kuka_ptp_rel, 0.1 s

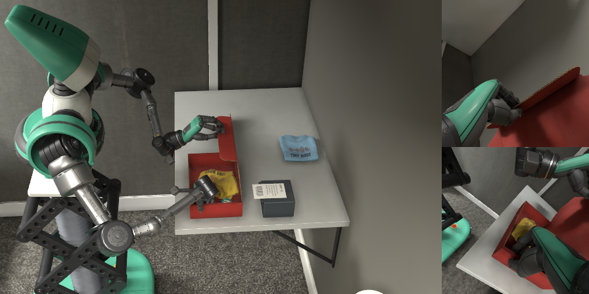R joints 38 42 -43 98 85 -72 -57, 437 -107 55, -2 6 -100, 0 100 6, 5, tips 14 31 124, 20 51 125, 4 52 124, -13 50 122, -28 51 109. L joints 60 39 -94 115 -62 -86 104, 526 56 251, 98 0 -21, -21 1 -98, 0, tips 16 -39 124, 21 -52 126, 4 -53 125, -13 -52 122, -28 -52 109. Torso joints 273. Base. Camera 376 -1496 1381, 8 79 -61, 100 -10 0

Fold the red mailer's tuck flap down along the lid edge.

R: GRIP(0.0)
L: PTP_REL {A1 -0.25, A2 -0.39, A3 -0.44, A4 -1.47, A5 -1.77, A6 -0.11, A7 1.38}
L: GRIP(0.4)
